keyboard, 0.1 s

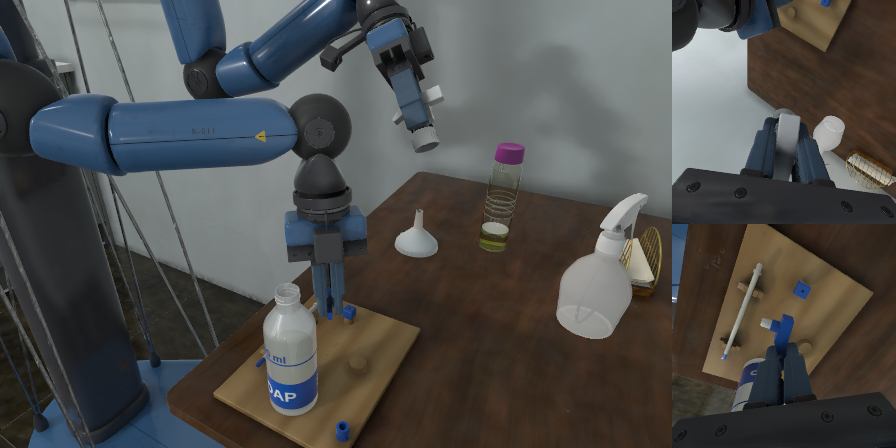R -8 356 452, 5 99 -13, 99 -4 13, 9. L 109 152 574, 27 74 -61, 38 50 78, 21. Base. Camera 444, 0 47 88, 100 0 0

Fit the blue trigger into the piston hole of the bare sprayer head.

R> d8 r21 w4 i2 q1 l1 x9 L> x21
